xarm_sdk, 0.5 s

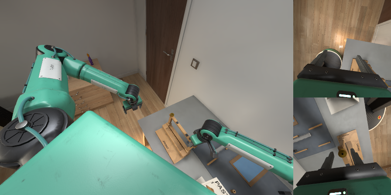R 443 -101 261, 1 -1 -100, -76 65 -1, 56. L 417 342 312, 8 15 -98, 86 -51 -1, 97. Base. Head 32 50. Camera 121 42 934, 54 34 -77, 53 -85 0
right.set_servo_cartesian([443.2, -100.9, 261.4, -179.5, 0.0, -130.4])
right.set_gripper_position(430)
left.set_servo_cartesian([417.0, 342.2, 312.1, -179.5, -10.0, 59.3])
left.set_gripper_position(746)
base.move(0.0, 0.0, 0.0)
head.move(32.2, 50.0)

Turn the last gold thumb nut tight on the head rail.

right.set_servo_cartesian([443.0, -100.9, 261.2, -179.8, -0.3, -70.4])
left.set_servo_cartesian([417.2, 342.4, 311.5, -179.5, -10.1, 59.3])
